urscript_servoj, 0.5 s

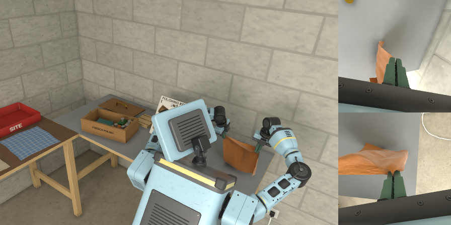R joints 142 33 -84 78 108 -99 -139, 580 -172 219, 6 19 -98, 16 -97 -17, 2. L joints 145 19 -89 84 92 -84 -32, 604 45 218, 40 -12 -91, 91 -10 41, 2. Torso joints 333. Base. Camera -804 -371 1137, 76 44 -48, 53 -85 6
servoj([2.4725, 0.5723, -1.4709, 1.3659, 1.8823, -1.7205, -2.4320]) # right
rq_move(250) # right
servoj([2.5268, 0.3369, -1.5518, 1.4591, 1.6050, -1.4713, -0.5569]) # left
rq_move(251) # left
set_torso([0.333])
set_base([0.000, 0.000, 0.0000])

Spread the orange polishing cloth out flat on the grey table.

servoj([2.4284, 0.6371, -1.4895, 1.6130, 2.0034, -1.7290, -2.1873]) # right
rq_move(255) # right
servoj([2.5062, 0.4523, -1.5566, 1.7500, 1.6712, -1.4953, -0.3887]) # left
rq_move(255) # left
set_base([0.000, 0.000, -0.0006])
